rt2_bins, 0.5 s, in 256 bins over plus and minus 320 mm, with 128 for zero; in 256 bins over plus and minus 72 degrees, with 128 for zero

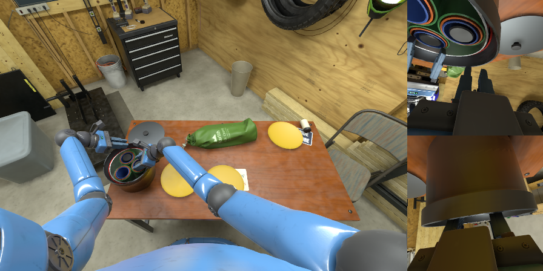R 487 313 127, 1 73 -68, -100 1 0, 47. L 565 384 171, 34 -65 -68, 89 47 0, 16. Base. Head 0 54. Camera 104 0 875, 59 0 -81, 0 -100 0

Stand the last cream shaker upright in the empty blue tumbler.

0 128 127 139 128 128 128 128 128 125 129 131 127 127 212 128 128 128 128 128
